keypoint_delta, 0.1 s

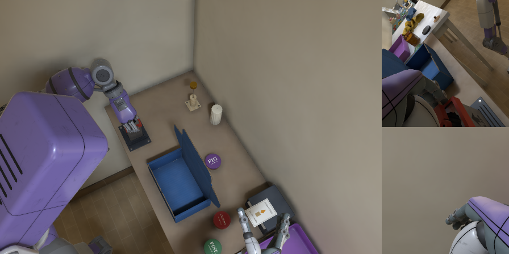R 181 791 182, 7 -9 99, 95 30 -4, 96, tips 15 -12 123, 21 106 124, 4 106 125, -13 107 122. L -204 1054 579, 15 97 20, -45 -11 89, 60, tips 16 -6 124, 23 -82 125, 5 -81 125, -10 -43 56. Base. Camera 1177, 1 89 46, 100 -1 0

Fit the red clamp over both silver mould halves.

L500504500507502487493499513t502458491i498522496m500522494r500500500 B500500500
